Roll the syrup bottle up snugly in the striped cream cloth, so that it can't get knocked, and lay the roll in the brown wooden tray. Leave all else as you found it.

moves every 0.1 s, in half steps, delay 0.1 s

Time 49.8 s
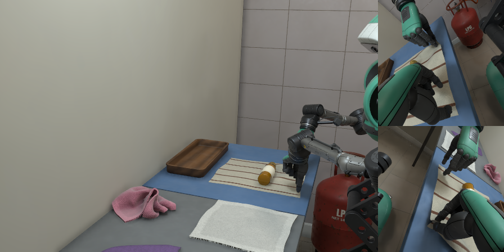C515 R611631616498600498444497417000t515538625i517551626m506545563r490543556l478542551e691605682 L593633571500600504482504402025t515481624i515425626m506457574r490459566l478460559e616579468

hold
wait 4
L500502500
L500508500
L500512500502500499500
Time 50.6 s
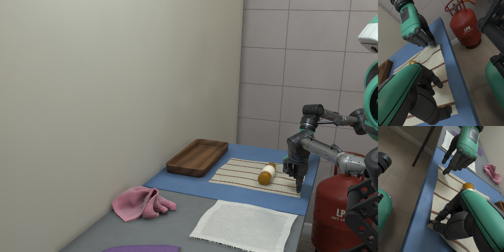C515 R611631616498600498444497417000t515538625i517551626m506545563r490543556l478542551e691605682 L593633570500600504481504402025t515481624i515426626m506457574r490459566l478460559e616578468

L500512500
L500512500
L501510502
L501508502
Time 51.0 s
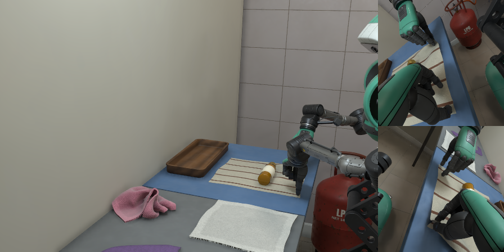C515 R611631616498600498444497417000t515538625i517551626m506545563r490543556l478542551e691605682 L593636570501600505481505402025t515481624i515426626m506457574r490459566l478460559e617579468

L500508500
L500506500
Lt500499501
hold
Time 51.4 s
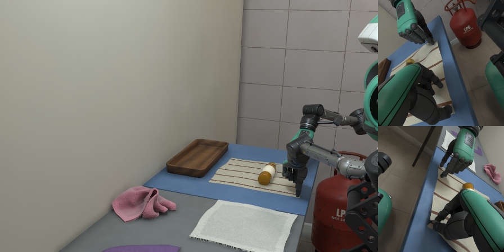C515 R611631616498600498444497417000t515538625i517551626m506545563r490543556l478542551e691605682 L593637571501600504481504402025t515481624i515426626m506457574r490459566l478460559e617580469

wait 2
Lt500495500i500506500
L502506504t500494500
L501506506i500506500
L502506508t500495500i500506500
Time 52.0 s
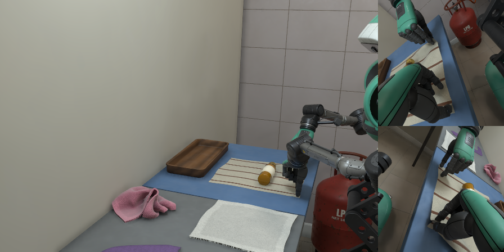C515 R611631616498600498444497417000t515538625i517551626m506545563r490543556l478542551e691605682 L593637571501600504481504402020t515478625i515430626m506457574r490459566l478460559e617581469

L502506508t500495500i500506500
L503506510t500495500i500507500
L503506510t500494500i500507500
L502506508t501494500i501507500
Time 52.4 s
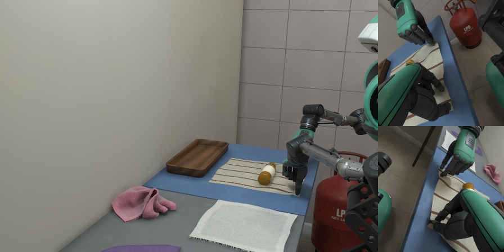C515 R611631616498600498444497417000t515538625i517551626m506545563r490543556l478542551e691605682 L594637572501600504481504402013t514474625i515437626m506457574r490459566l478460559e616583470

L502506508t501494500i501507500
L502506508t501494500i501507500
L503506510t501494500i501507499
L503506510t500494499i501507498
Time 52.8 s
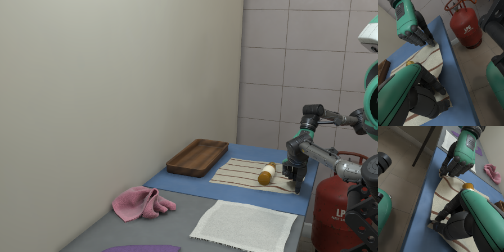C515 R611631616498600498444497417000t515538625i517551626m506545563r490543556l478542551e691605682 L594637574501600504481504402003t515468625i516445626m506457574r490459566l478460559e616585472

L502504508t500494499i501506498
Lt500495500
L501506502i500502500
Lt500495500
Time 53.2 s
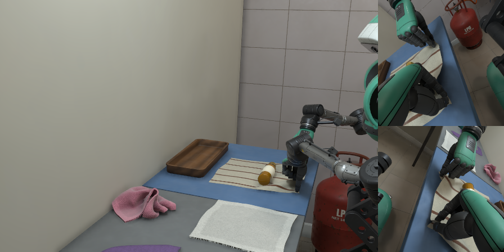C515 R611631616498600498444497417000t515538625i517551626m506545563r490543556l478542551e691605682 L594637576501600504481504402000t515463624i517450625m506457574r490459566l478460559e616587473

Lt500493499
L500506500t500492499
Li501504499
Lt501493499
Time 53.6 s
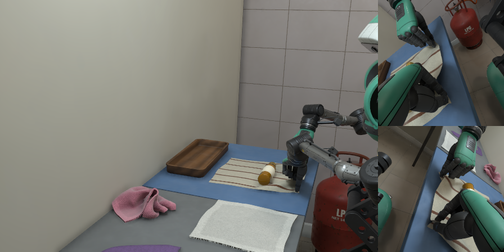C515 R611631616498600498444497417000t515538625i517551626m506545563r490543556l478542551e691605682 L594637576501600504481504402000t514460625i517449626m506457574r490459566l478460559e616587473

Lt501492497i501507498m500500499
Lt502485495i502514495m500500497r500500498l501500498
Lt503479491i504520491r500500497
Lt503479491i504520491m500500497r500500498
L499506498t503484493i503515494r500500499
L497506495t502500498i500499499m500500501r500500501l500500501
